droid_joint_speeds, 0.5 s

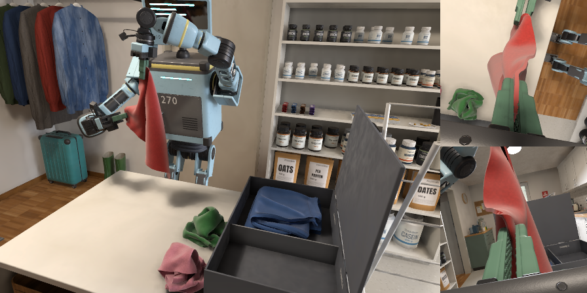R joints 48 36 -45 97 -20 46 -95, 460 -57 1160, 5 93 35, 100 -5 1, 7. L joints 129 13 -86 68 -62 103 -28, 462 35 1327, 0 -14 -99, -100 0 1, 3. Torso joints 510. Base. Camera 1453 667 1467, -90 -28 -35, -31 95 4

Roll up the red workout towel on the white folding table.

[0.00, 0.00, 0.00, 0.00, 0.00, 0.00, 0.00, 0.81, 0.01, -0.01, 0.00, 0.00, -0.01, 0.01, 0.00, 0.99, 0.000, 0.000, 0.000, 0.000]
